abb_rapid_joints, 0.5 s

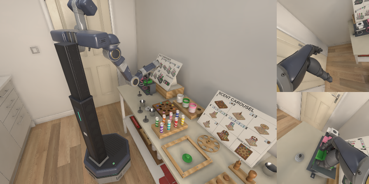R joints 16 34 -6 65 42 -93 -64, 525 -182 163, -15 9 -98, 49 87 1, 29, tips 15 16 125, 15 77 126, 6 43 74, -10 40 64, -22 40 58. L joints -95 -67 142 121 77 -111 16, 353 368 465, 0 0 -100, -100 0 0, 96, tips 15 12 123, 21 -106 124, 4 -106 125, -13 -107 122, -28 -104 102. Torso joints 741. Base. Camera -565 -930 803, 68 53 -51, 60 -80 -4
T_ROB_R: MoveAbsJ [16.2,33.5,-5.7,65.2,41.9,-93.4,-64.3], vmax, fine, tool0;
T_ROB_R: g_MoveTo 29.1;
T_ROB_R: Set_thumb [15.1,16.0,124.8];
T_ROB_R: Set_index [15.1,77.2,125.8];
T_ROB_R: Set_middle [5.9,43.1,73.6];
T_ROB_R: Set_ring [-9.8,40.3,64.0];
T_ROB_R: Set_little [-21.8,39.6,57.7];
T_ROB_L: MoveAbsJ [-95.4,-66.5,141.9,121.4,76.6,-110.7,16.2], vmax, fine, tool0;
T_ROB_L: g_MoveTo 96.0;
T_ROB_L: Set_thumb [15.0,12.0,123.1];
T_ROB_L: Set_index [21.1,-105.7,124.2];
T_ROB_L: Set_middle [4.0,-106.2,125.3];
T_ROB_L: Set_ring [-12.6,-106.9,121.5];
T_ROB_L: Set_little [-28.2,-104.4,102.2];
Set_torso [740.6];
Set_base [0.0,0.0,0.0];

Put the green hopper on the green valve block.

T_ROB_R: MoveAbsJ [16.1,34.0,-5.6,68.3,42.1,-96.1,-61.9], vmax, fine, tool0;
T_ROB_R: g_MoveTo 30.5;
T_ROB_R: Set_thumb [15.5,15.3,124.7];
T_ROB_R: Set_index [15.5,79.3,125.8];
T_ROB_R: Set_middle [6.0,43.6,76.3];
T_ROB_R: Set_ring [-9.8,40.3,65.1];
T_ROB_R: Set_little [-21.6,39.6,58.1];
Set_base [-0.1,-0.1,0.0];
